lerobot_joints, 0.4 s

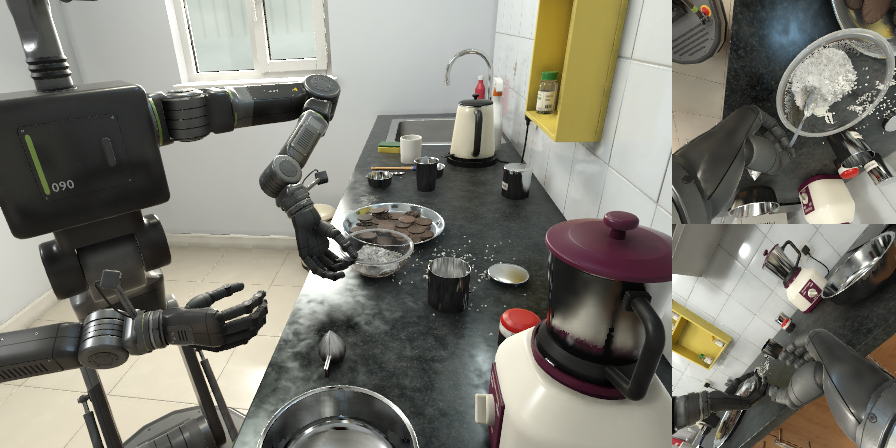R joints 39 22 -73 97 -116 -1 -111, 386 163 1009, -26 97 0, 97 26 0, 42, tips 15 18 124, 21 75 125, 4 75 125, -12 76 121, -28 78 109. L joints 89 89 -120 139 -159 60 89, 375 385 989, 95 24 -20, 19 8 98, 0, tips 18 -39 123, 19 -54 120, 4 -47 118, -12 -73 122, -28 -75 109. Torso joints 369. Camera 980 -40 1410, -76 50 -42, 57 82 -6
{"right_j1.pos": 38.8, "right_j2.pos": 22.2, "right_j3.pos": -73.2, "right_j4.pos": 97.4, "right_j5.pos": -115.7, "right_j6.pos": -0.6, "right_j7.pos": -111.3, "right_grip.pos": 44, "right_thumb_x.pos": 15.2, "right_thumb_y.pos": 18.0, "right_thumb_z.pos": 124.4, "right_index_x.pos": 21.4, "right_index_y.pos": 75.2, "right_index_z.pos": 125.1, "right_middle_x.pos": 4.0, "right_middle_y.pos": 75.1, "right_middle_z.pos": 125.2, "right_ring_x.pos": -12.4, "right_ring_y.pos": 76.4, "right_ring_z.pos": 121.4, "right_little_x.pos": -27.7, "right_little_y.pos": 78.1, "right_little_z.pos": 109.0, "left_j1.pos": 89.3, "left_j2.pos": 88.9, "left_j3.pos": -120.0, "left_j4.pos": 139.2, "left_j5.pos": -158.9, "left_j6.pos": 60.3, "left_j7.pos": 89.0, "left_grip.pos": 0, "left_thumb_x.pos": 18.1, "left_thumb_y.pos": -39.3, "left_thumb_z.pos": 123.2, "left_index_x.pos": 18.6, "left_index_y.pos": -53.6, "left_index_z.pos": 120.2, "left_middle_x.pos": 4.4, "left_middle_y.pos": -47.3, "left_middle_z.pos": 117.9, "left_ring_x.pos": -12.2, "left_ring_y.pos": -72.6, "left_ring_z.pos": 121.6, "left_little_x.pos": -27.9, "left_little_y.pos": -75.2, "left_little_z.pos": 109.5, "t1.pos": 369.5}

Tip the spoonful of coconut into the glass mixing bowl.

{"right_j1.pos": 38.8, "right_j2.pos": 22.2, "right_j3.pos": -73.2, "right_j4.pos": 97.4, "right_j5.pos": -115.7, "right_j6.pos": -0.6, "right_j7.pos": -111.3, "right_grip.pos": 44, "right_thumb_x.pos": 15.3, "right_thumb_y.pos": 18.1, "right_thumb_z.pos": 124.4, "right_index_x.pos": 21.1, "right_index_y.pos": 75.3, "right_index_z.pos": 124.9, "right_middle_x.pos": 4.0, "right_middle_y.pos": 75.5, "right_middle_z.pos": 125.1, "right_ring_x.pos": -12.4, "right_ring_y.pos": 76.2, "right_ring_z.pos": 121.4, "right_little_x.pos": -27.7, "right_little_y.pos": 78.2, "right_little_z.pos": 109.0, "left_j1.pos": 89.2, "left_j2.pos": 88.9, "left_j3.pos": -120.0, "left_j4.pos": 139.2, "left_j5.pos": -159.0, "left_j6.pos": 60.3, "left_j7.pos": 89.2, "left_grip.pos": 3, "left_thumb_x.pos": 17.3, "left_thumb_y.pos": -36.4, "left_thumb_z.pos": 123.4, "left_index_x.pos": 18.8, "left_index_y.pos": -56.1, "left_index_z.pos": 121.3, "left_middle_x.pos": 4.5, "left_middle_y.pos": -50.7, "left_middle_z.pos": 118.9, "left_ring_x.pos": -12.2, "left_ring_y.pos": -75.7, "left_ring_z.pos": 121.6, "left_little_x.pos": -27.9, "left_little_y.pos": -78.3, "left_little_z.pos": 109.5, "t1.pos": 369.5}
